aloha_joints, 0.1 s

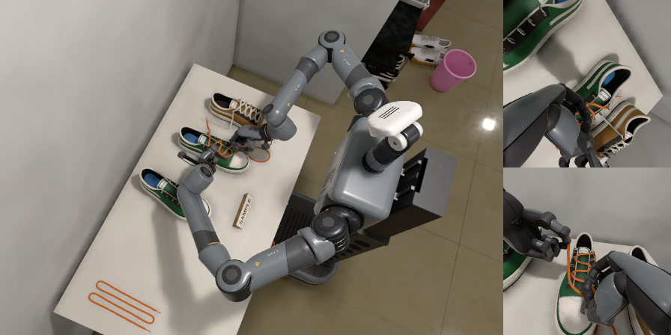R joints 55 62 -68 131 -148 70 -65, 443 -27 107, 9 44 -89, 96 -29 -4, 0, tips 17 39 107, 24 50 108, 6 44 68, -13 41 61. L joints 62 65 -80 97 -57 41 -80, 526 17 150, -7 -98 -19, -20 -18 96, 0, tips 17 -39 108, 24 -51 109, 6 -44 69, -13 -41 61. Torso joints 657. Base. Camera 324 526 1452, 3 -35 -93, -92 -38 11
[1.077, 1.140, -1.390, 1.686, -0.992, 0.712, -1.399, 0.00, 0.017, -0.039, 0.108, 0.024, -0.051, 0.109, 0.006, -0.044, 0.069, -0.013, -0.041, 0.061, 0.963, 1.080, -1.179, 2.293, -2.580, 1.221, -1.136, 0.00, 0.017, 0.039, 0.107, 0.024, 0.050, 0.108, 0.006, 0.044, 0.068, -0.013, 0.041, 0.061, 0.657, 0.000, 0.000, 0.000]

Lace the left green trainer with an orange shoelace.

[0.986, 1.104, -1.295, 1.658, -0.955, 0.685, -1.715, 0.00, 0.017, -0.041, 0.107, 0.024, -0.049, 0.108, 0.006, -0.044, 0.068, -0.013, -0.041, 0.061, 0.962, 1.079, -1.180, 2.292, -2.581, 1.220, -1.136, 0.00, 0.017, 0.040, 0.106, 0.024, 0.048, 0.107, 0.006, 0.044, 0.068, -0.013, 0.041, 0.061, 0.658, 0.000, 0.000, 0.000]
